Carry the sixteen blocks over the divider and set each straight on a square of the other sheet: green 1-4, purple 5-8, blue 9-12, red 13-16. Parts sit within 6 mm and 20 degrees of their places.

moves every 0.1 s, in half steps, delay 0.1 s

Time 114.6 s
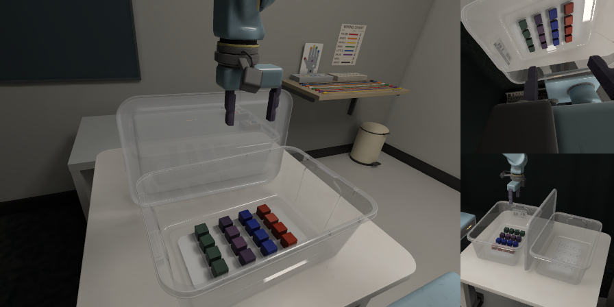C529 R499542352500600500593500538072e549451302

hold
R500496500
R500484500e500484500
R500466500e500466500
R500454500e501456498
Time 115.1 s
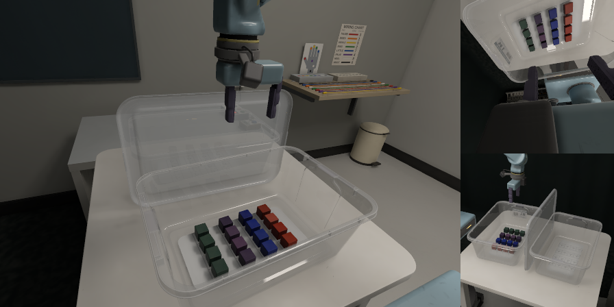C529 R499538352500600500593500538072e549447302

R500450500e504456497
R500452500e503458499
R500458500e500460500
R500460500e500458500
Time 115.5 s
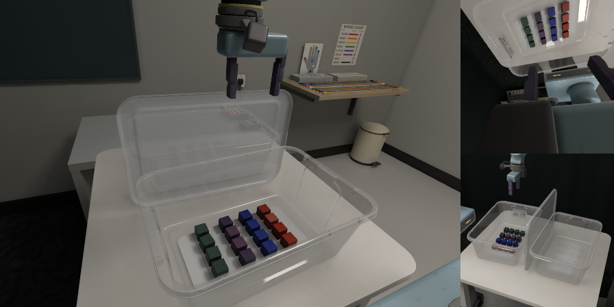C529 R499527352500600501593500538072e550438301

R500462500e499460502
R500460500e500460500
R500462500e500460500
R500470500e496462503
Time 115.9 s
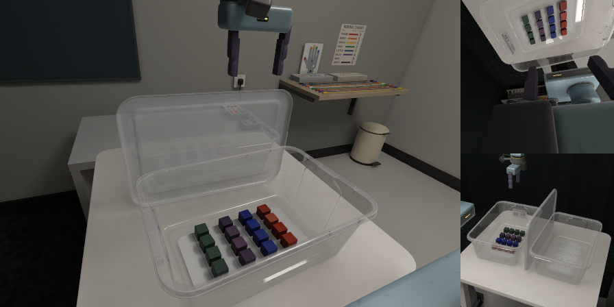C529 R499519352500600501593500538072e550429302

Re494476504
hold
hold
hold
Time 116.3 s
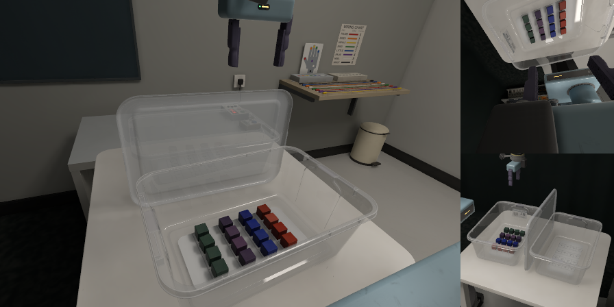C529 R499517352500600500593500538072e549426302

hold
hold
B500507500
B500520500
B500535500
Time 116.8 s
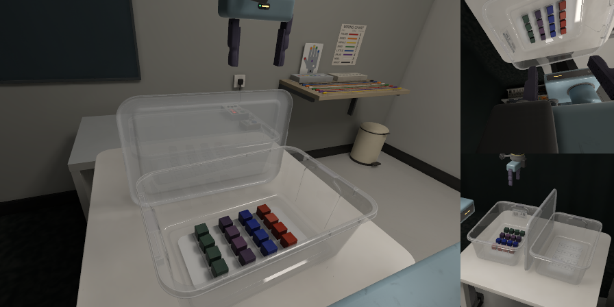C529 R496517351500600500593500538072e546426301

B501546500
B501533500
hold
hold
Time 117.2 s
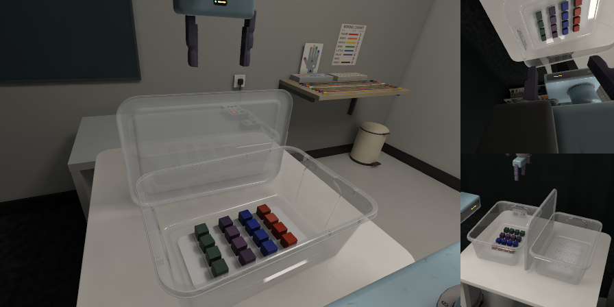C529 R481518345501600500592499538072e534426296

hold
hold
hold
hold
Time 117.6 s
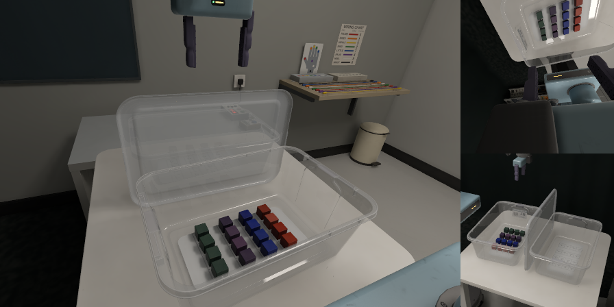C529 R484517346500600500593500538072e534426296

hold
hold
hold
hold
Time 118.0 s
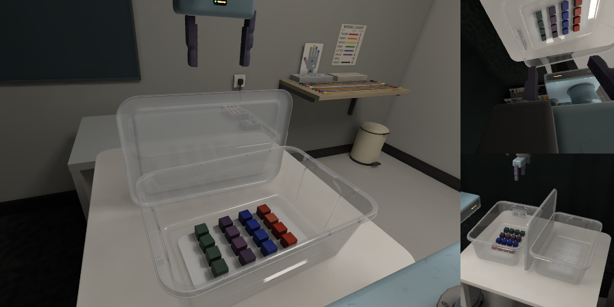C529 R484517346500600500593500538072e534426296

R504508500500498500500
R510516503500496500500
R513522504500488500500
R516524503502478501500
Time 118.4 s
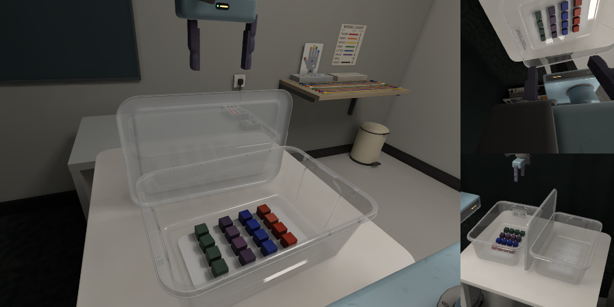C529 R485519347500600500591500540072e534426297

R521530503503470499500
R522532504503468499500
R522536504501466498500
R522536504501464498500
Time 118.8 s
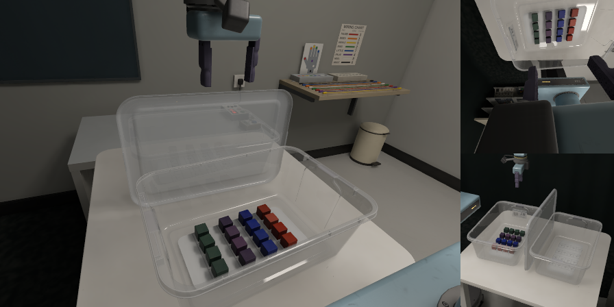C529 R490526347500600502580499560072e535427299

R522536504503464499500
R524536505503466499500
R522534504502466501500
R522534506502466501500
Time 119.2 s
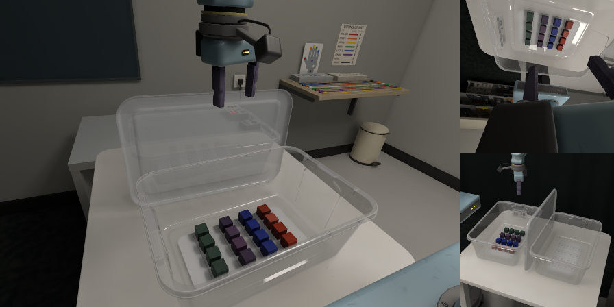C529 R494534348500600503561497579072e535428303

R522534504503466499500
R524536505503464499500
R524536505503464499500
R524536505503466499500
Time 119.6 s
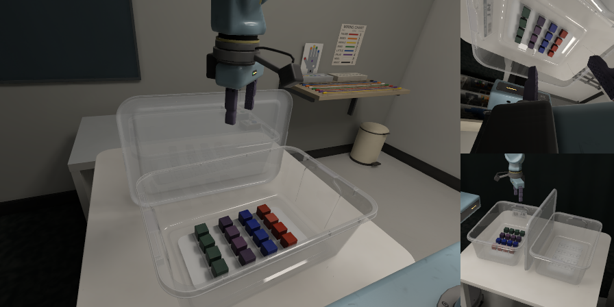C529 R499542350499600505538496592072e535430308

R521534503503466499500
R522536504501466498500
R522536504501466498500
R522536504502466501500
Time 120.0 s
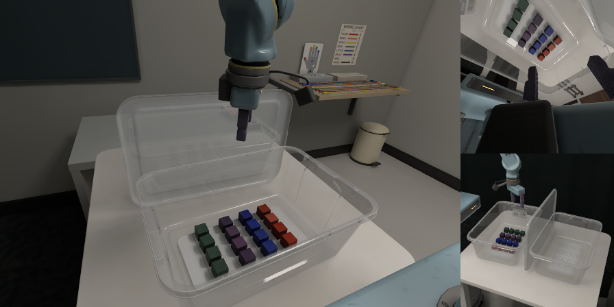C529 R504550350499600506513494599072e535432314

R522534504502464501500
R524534505503466499500
R522536506503466499500
R521536503503466499500
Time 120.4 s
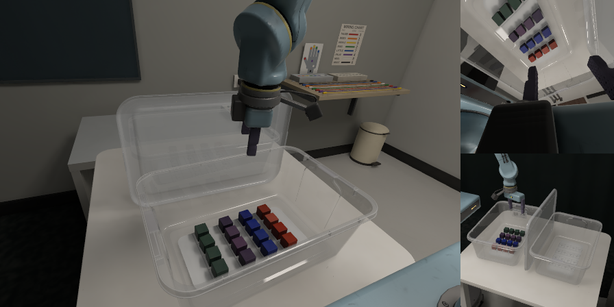C529 R509557352498600507486493599072e536435320

R522534504503466499500
R522532504502468501500
R518526504500474500500
R513522502500482500500
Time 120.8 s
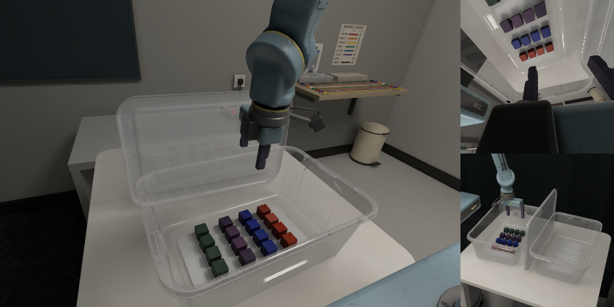C529 R514565352496600508462492592072e536439326

R510516503
R510512503501498498500
hold
R500504500500500500500
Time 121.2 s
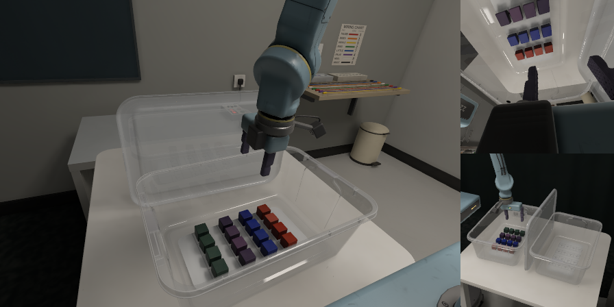C529 R516568353497600508456492590072e535441328

hold
R500500500
hold
hold
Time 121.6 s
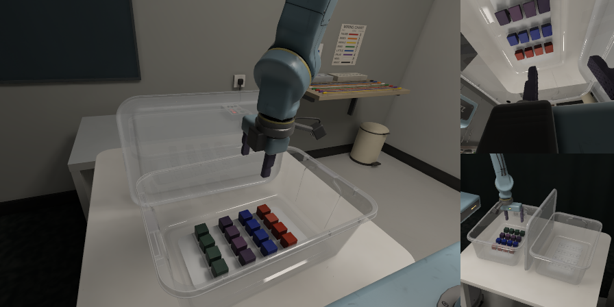C529 R516568353496600508456492590072e535441328

hold
R494510504
R485522508
R478532509
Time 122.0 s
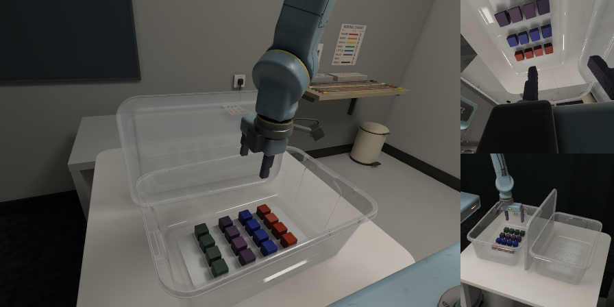C529 R514571354496600508456492590072e533443330

R476536508
R479540507502498501500
R483540507
R486534506
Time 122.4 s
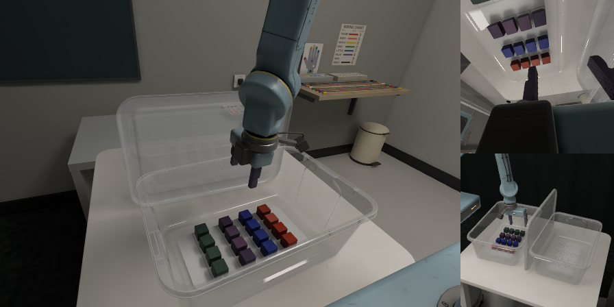C529 R510579356496600508456491589072e526450334

R488528507
R489518513
R491506518
R490500520
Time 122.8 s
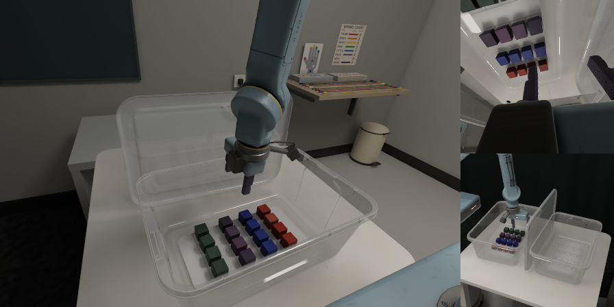C529 R507583359496600508456491589072e523454337

R489498523
R487500527
R486500529
R487500527
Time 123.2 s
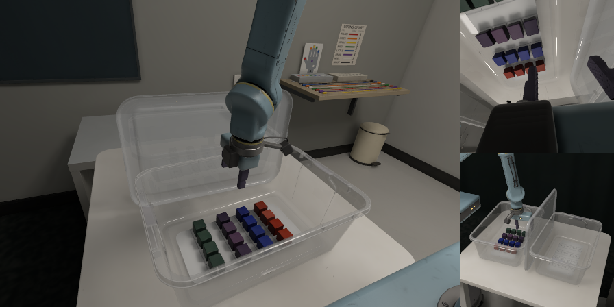C529 R504583364496600508456491589072e525455339

R488500525
R489500519
R492500516
R495500511
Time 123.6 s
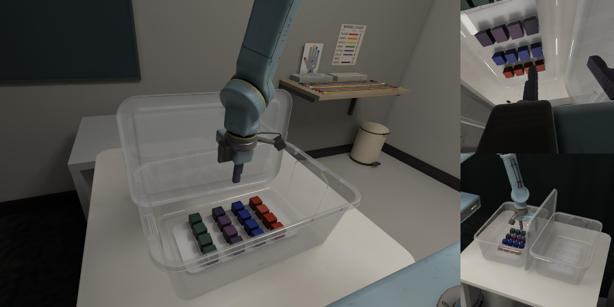C529 R503583368496600508456491589072e526457341

R496500509
hold
hold
hold
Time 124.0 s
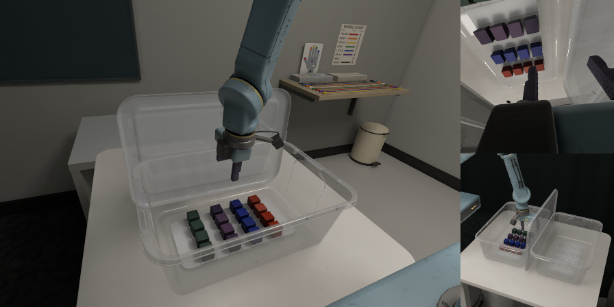C529 R502583369496600508456491589072e526457342

R501490498
R503476495
R503452493
R503432493
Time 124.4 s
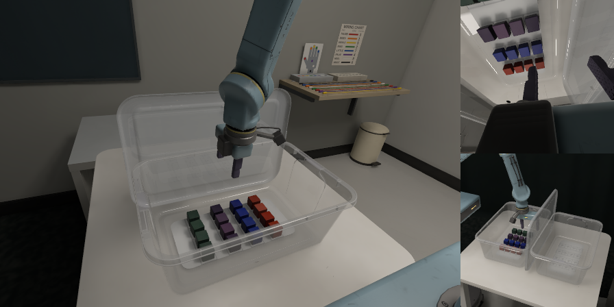C529 R502575368496600508456491589072e529453339

R506414487498500499500
R506404483495502497500
R506402483493502497500e547442449
R505398485492500498500e546446447
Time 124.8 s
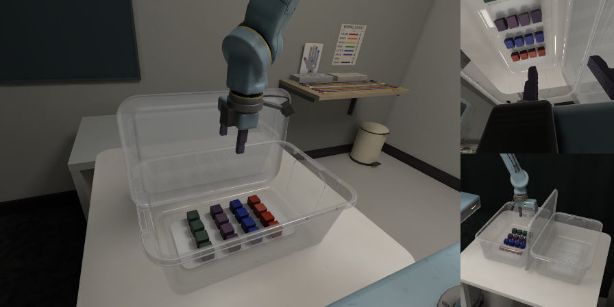C529 R504557365498600506456494590072e539440329

R503396488490502497500
R501400498487502494500
R492406521484502492500
R483418545481504493500
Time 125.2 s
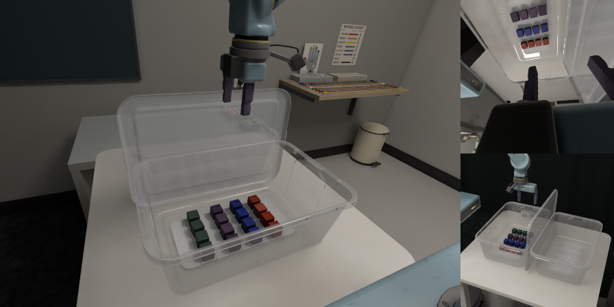C529 R504536365501600498457503590072e546433321

R473446569481504493500
R466474584482504491500
R462494593482504491500
R463508595484502492500
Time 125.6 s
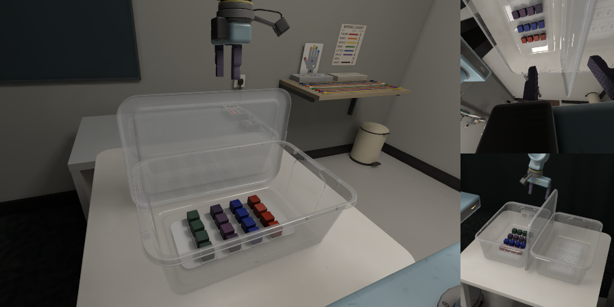C529 R497527382506599484461517590072e541442333

R466522588483502494500
R468534580485502495500
R473556569486504493500
R478578554486504493500
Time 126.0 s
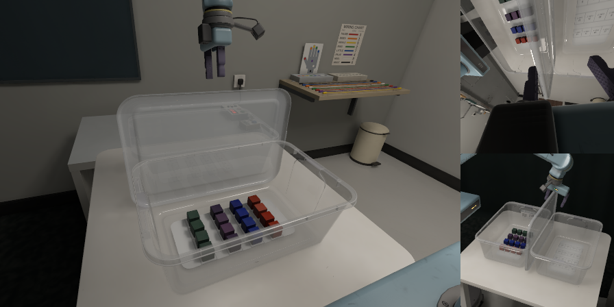C529 R490536400511595471464531588072e531463349

R488596534489502495500
R493604519493500497500
R497600507495500497500
R499600502496502498500
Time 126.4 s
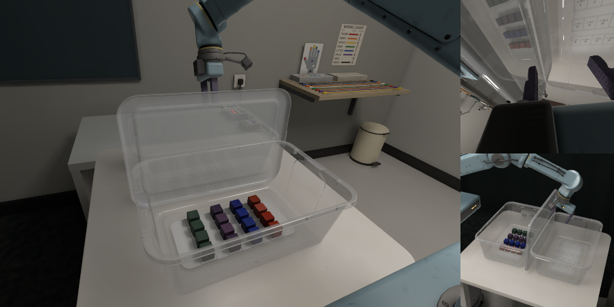C529 R488555404513593466465537586072e526482358

R500584500
R501566498
R500540500
R500524500
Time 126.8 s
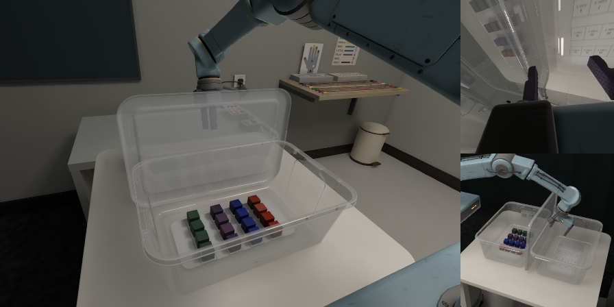C529 R489570404513593465466538586072e525490360

R500510500
hold
hold
hold
hold
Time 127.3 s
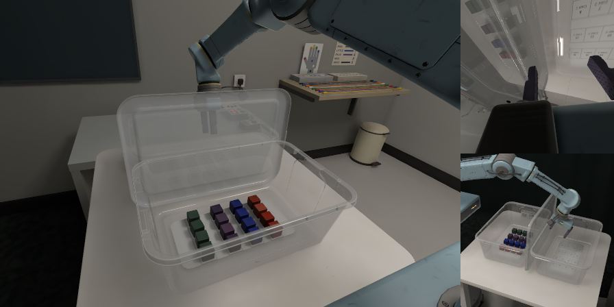C529 R489571404513593465466537586072e525491361

R502512496
R504526491500498500500
R503536488
R503536490
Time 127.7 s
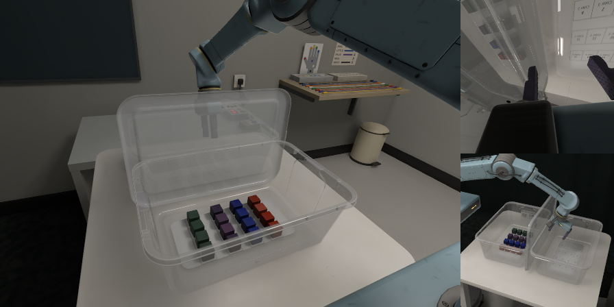C529 R489576402513593465465537586072e525492361

R503536490499498497500
R504530491
R504516487500498500500
R509504482
